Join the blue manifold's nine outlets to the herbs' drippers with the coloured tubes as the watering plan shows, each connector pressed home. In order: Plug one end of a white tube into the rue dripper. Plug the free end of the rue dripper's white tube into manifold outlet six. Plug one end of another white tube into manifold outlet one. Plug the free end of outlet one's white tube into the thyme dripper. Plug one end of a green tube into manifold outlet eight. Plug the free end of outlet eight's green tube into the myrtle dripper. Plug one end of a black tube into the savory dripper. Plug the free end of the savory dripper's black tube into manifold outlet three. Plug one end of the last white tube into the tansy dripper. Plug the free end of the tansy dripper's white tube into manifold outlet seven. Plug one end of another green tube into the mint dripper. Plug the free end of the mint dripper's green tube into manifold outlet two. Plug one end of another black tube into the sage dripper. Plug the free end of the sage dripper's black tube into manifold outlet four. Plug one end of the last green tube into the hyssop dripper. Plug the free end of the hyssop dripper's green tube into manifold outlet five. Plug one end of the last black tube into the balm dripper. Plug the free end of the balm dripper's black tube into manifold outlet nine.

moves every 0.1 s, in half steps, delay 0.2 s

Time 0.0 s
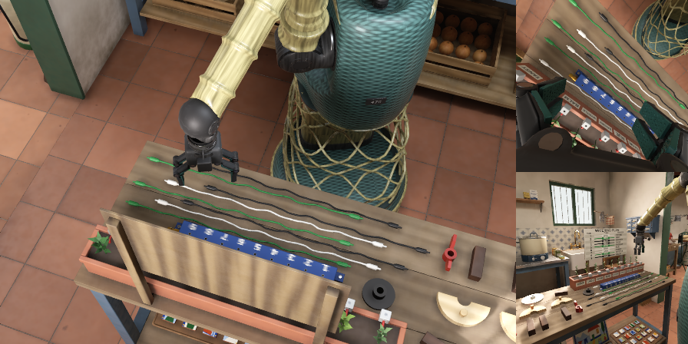C559 R464817439500600500600500506112e529704525

hold
R500496500
R500488500e500488500
R502478501e500476500
R502468501e500466500
R502460501e500462500
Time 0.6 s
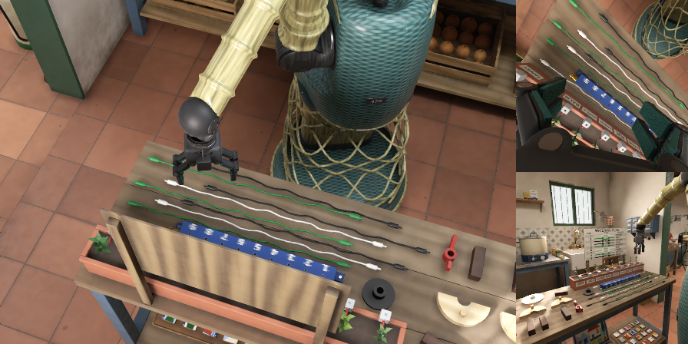C559 R464814439500600500600500507112e529702525

R500450500e501458503
R500448500e502458505
R500454500e501460503
R500460500e500460500
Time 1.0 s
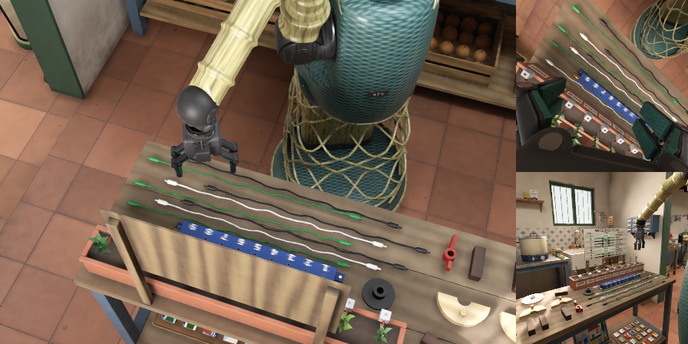C559 R464804439500600500600500507112e529693526

R500460500e500460500
R502462501e500460500
R502460501e500460500
R502460501e500460500
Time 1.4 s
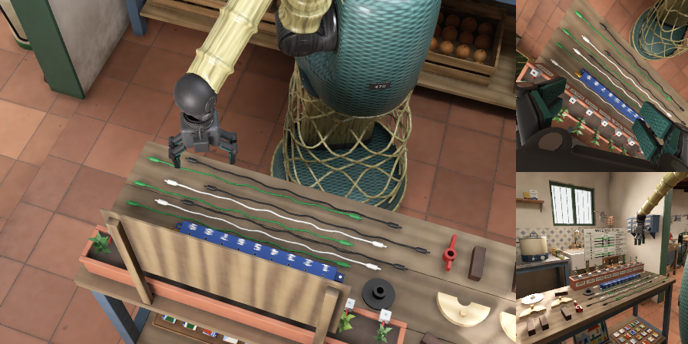C559 R464795439500600500600500507112e529684526

R500460500e500460500
R500462500e499460497
R500460500e498460499
R502460501e500460500
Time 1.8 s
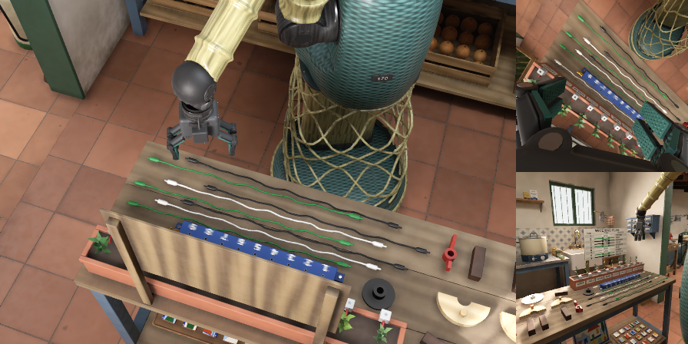C559 R464786439500600500600500507112e529675526

R502460501e500460500
R502460501e500460500
R500460500e500460500
R500460500e500460500
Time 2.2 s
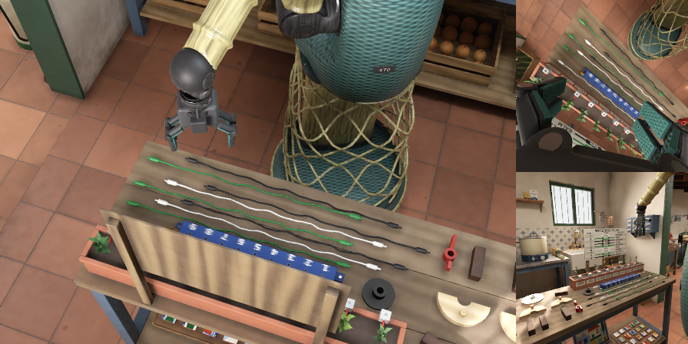C559 R465777439500600500600500507112e529666526

R500460500e500460500
R502462501e501460498
R502470501e498460495
R500480500e498472495
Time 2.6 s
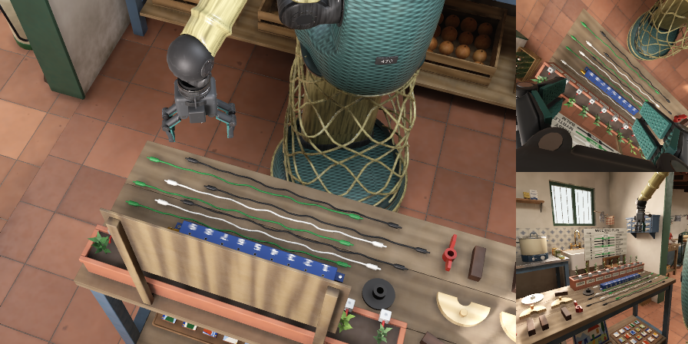C559 R464769439500600500600500507112e529657526

Re499488497
hold
hold
hold
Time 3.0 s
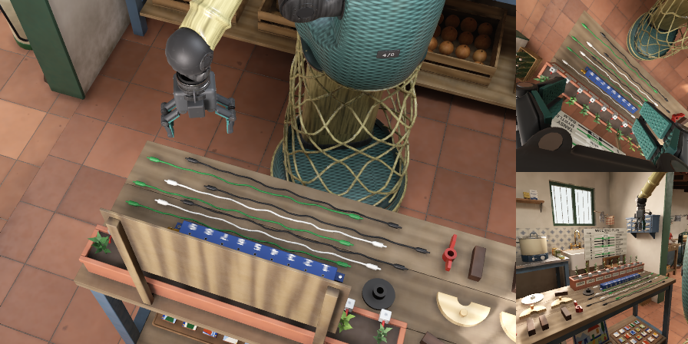C559 R464767439500600500600500507112e529654525

hold
B493500495
B481500485
B467501474
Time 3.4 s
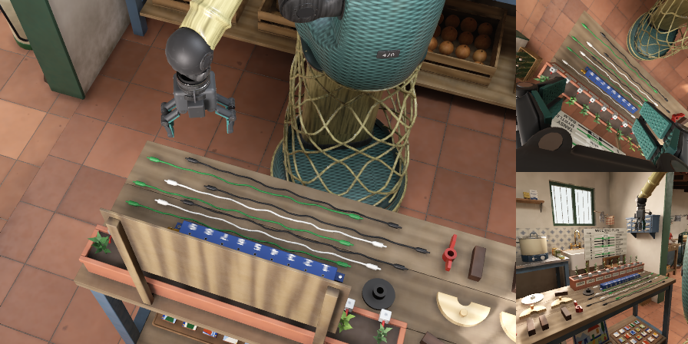C559 R464767440500600501600500506112e529654527

B456501465
R498494510 B447502459
B443502455
B442502456
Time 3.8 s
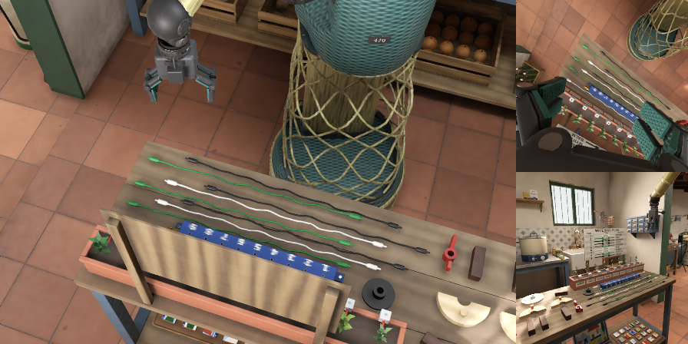C559 R452766466500600500600500498112e525654542

B445502458
B452502463
R503500497 B463501472
B476501483
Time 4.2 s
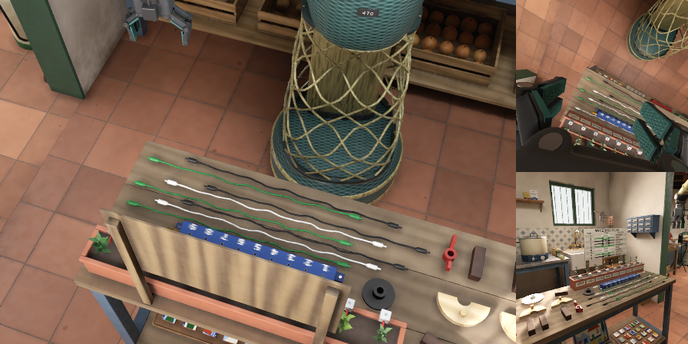C559 R437766514500600500599500483112e520653582

R504502489
hold
hold
hold
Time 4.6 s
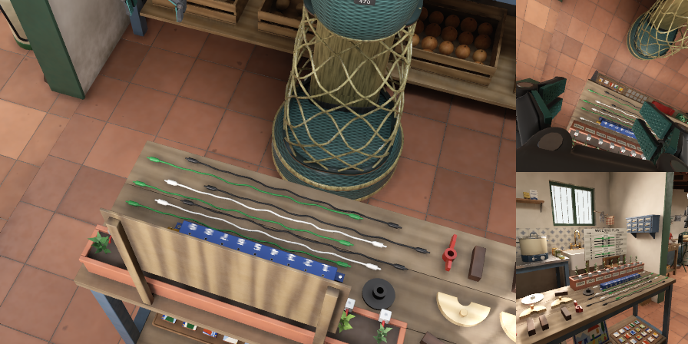C559 R435766523500600500598500480112e520653590

hold
hold
hold
B500500500
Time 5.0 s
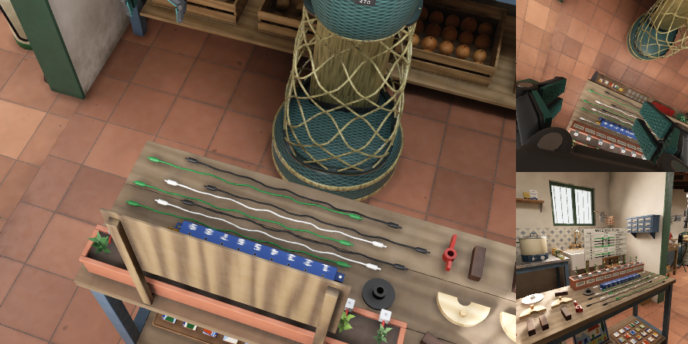C559 R435766524500600500598500480112e520654590

R502500501
R501502496499502502500
R503510486499504502500e498502495
R505516481497506503500e493502495
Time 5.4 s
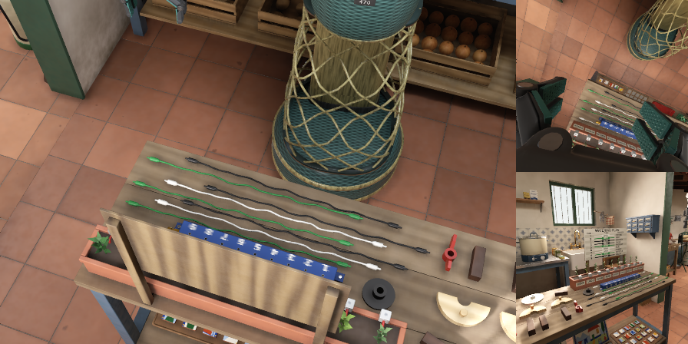C559 R435766523499600500598501479112e521654589

R504520478496510505500e496502492
R508522473494512504500e496502488
R511526466494512504500e495504485
R513532460493516506500e493504485
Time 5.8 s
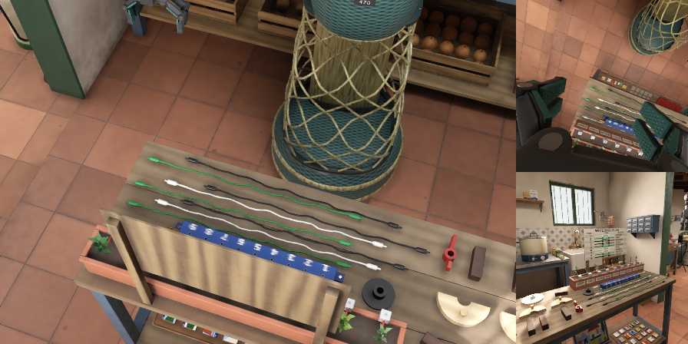C559 R436771518497600497596502473112e519654587

R514538456492518505500e494506483
R517540453487518506500e492506480
R521542448487522506500e492506480
R526544446485524505500e491508478
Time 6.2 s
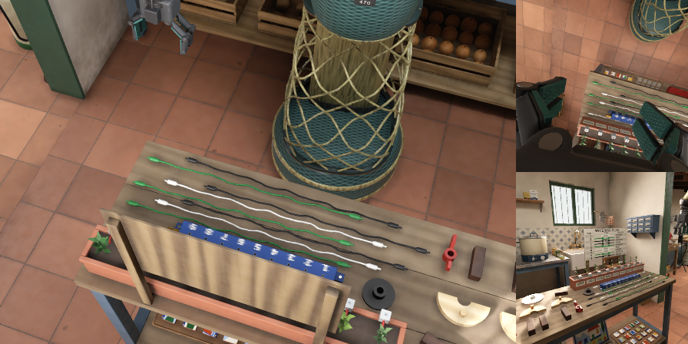C559 R439779508492599492592504460112e518656582

R530550443483524505500e490508475
R532550441482526502500e488510474
R537550441480530501500e486510476
R541552440477532500500e484510475
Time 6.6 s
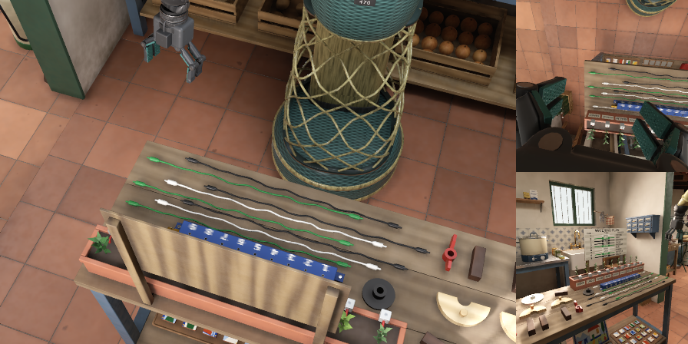C559 R446790496486598483582502443112e516658576

R545550440475532497500e484512473
R549550441474532495500e482514472
R553548443473534492500e482514474
R556546446472538490500e480514473
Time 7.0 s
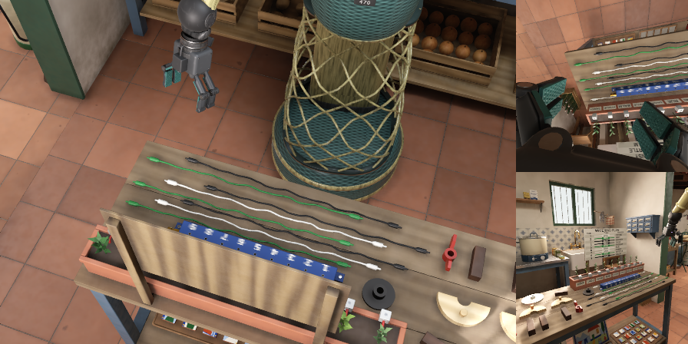C559 R454800484482595473567491427112e514660570

R560542447469538486500
R563538451468538484500
R562534452469540480500
R565532456468540478500e476518472
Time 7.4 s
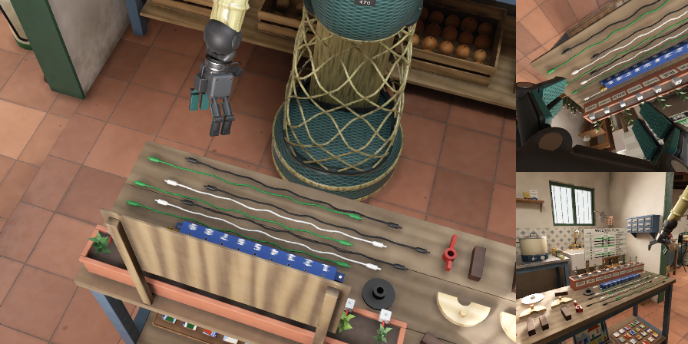C559 R468812471480588456539466414112e511665562

R566530460467540475500e475518474
R566526465467538473500e475518474
R567520469468538471500e475518474
R567516475469538469500e475518474
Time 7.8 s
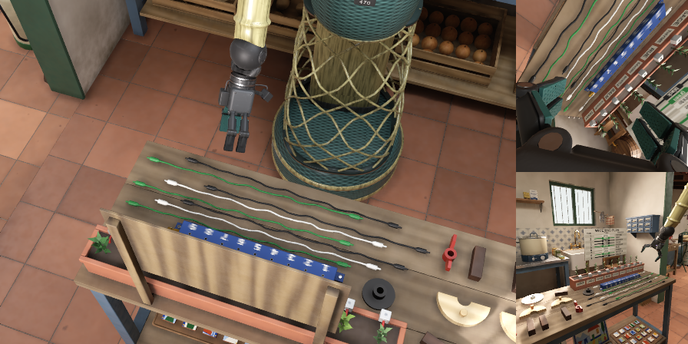C559 R482818462479579443503442419112e508669555

R563512478467538467500e477522475
R562510482467538467500e475522474
R561508486468536465500e477522475
R559504490468534465500e479522475
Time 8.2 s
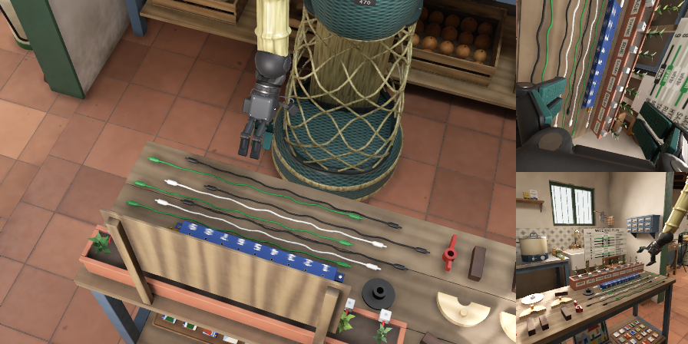C559 R496822457478569431466429439112e505673549

R556500493470530466500e479522477
R552498498471530464500e480520478
R549496499471528464500e483520477
R546494502473526464500e483520477
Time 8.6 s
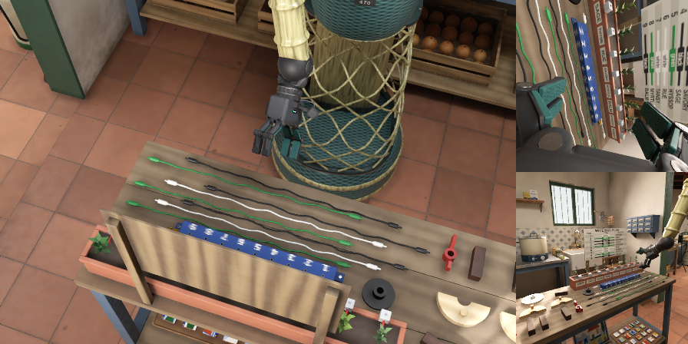C559 R509822455477558422434432469112e502677544

R543492505474524465500e484520479
R540490506474524467500e486520480
R535488509476522468500e488520481
R533488510477520470500e489516483
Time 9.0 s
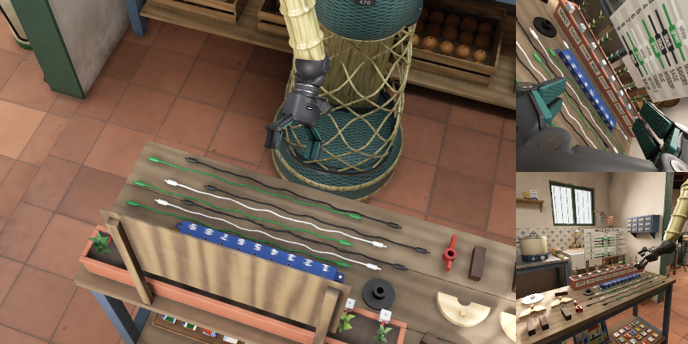C559 R518820456475548416414449497112e499682539

R530488511479518471500e491516484
R526488510480516473500e492516486
R523486508481514476500e492514486
R520488509482512479500e494514487
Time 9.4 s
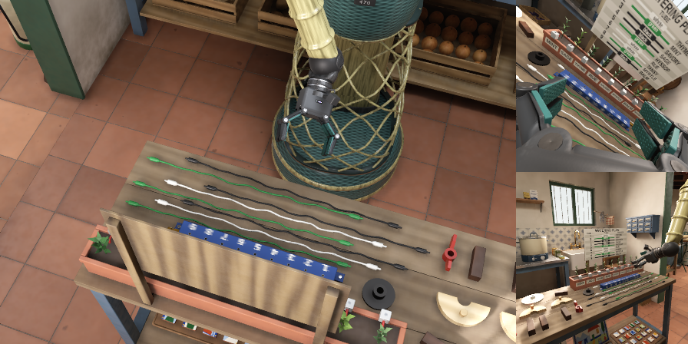C559 R525817458472540413406471517112e497685536

R517490511484512479500e494512487
R516490510485510482500e495512490
R512490509488508485500e496508492
R511492506490506488500e498508493
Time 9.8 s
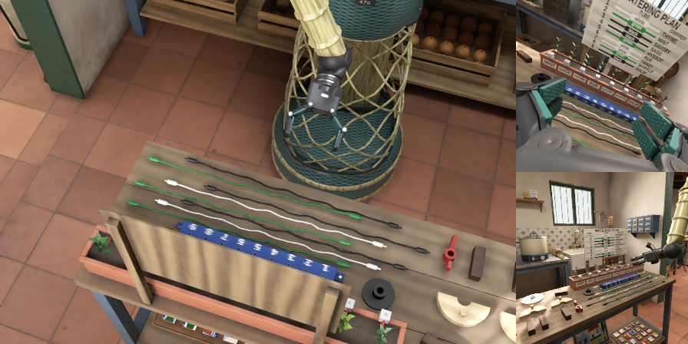C559 R529815460470534411405490529112e495688533

R507494505493506491500e498506493
R505496504494504493500e498504495
R503496503495502496500
hold
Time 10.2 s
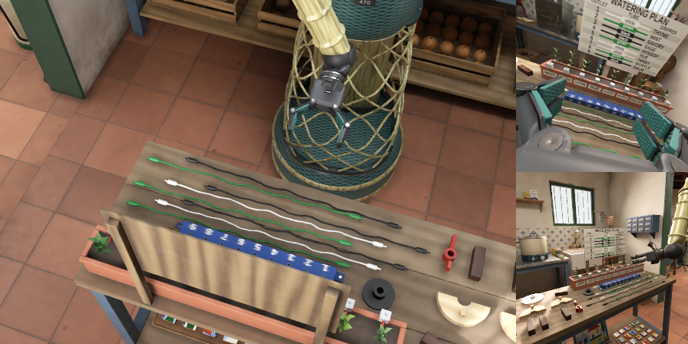C559 R530813462468531410406499533112e495689532

R502500501
hold
hold
R501500496501502498460
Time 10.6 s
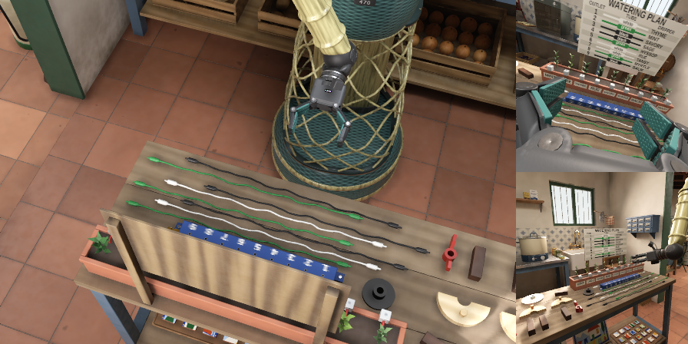C559 R531813462468531410406500533112e495689532

R505508481505508491460
R508516460507514486460
R508522448509520480460
R512522445511524476475e495524479
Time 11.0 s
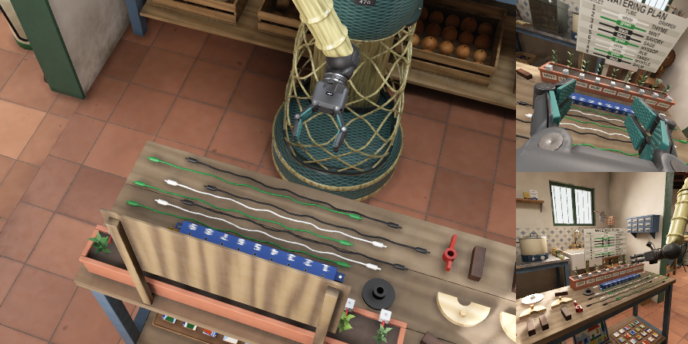C559 R531815457465535413408504539069e494691530

R511520447511524476500
R513522447511524476500
R511522447511524476500
R511524447512524474500
